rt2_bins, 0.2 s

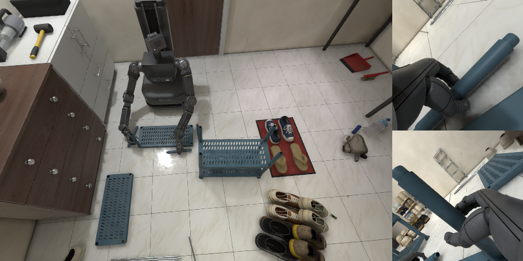R 611 -233 136, 26 97 0, 97 -26 0, 32, tips 13 17 104, 20 61 105, 5 61 105, -8 33 55, -18 33 50. L 678 135 15, 7 0 -100, -100 0 -7, 22, tips 13 -20 103, 16 -55 105, 5 -54 104, -8 -35 49, -18 -34 44. Base. Camera 1323 325 1559, -49 -2 -87, 2 100 -3

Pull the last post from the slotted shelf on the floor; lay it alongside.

0 128 128 128 128 128 128 175 128 130 128 128 126 128 128 126 128 128 128 128 128 128 128 128 127 140 128 128 128 128 128 127 129 128 128 128 128 126 128 128 129 131 129 129 130 128 128 128
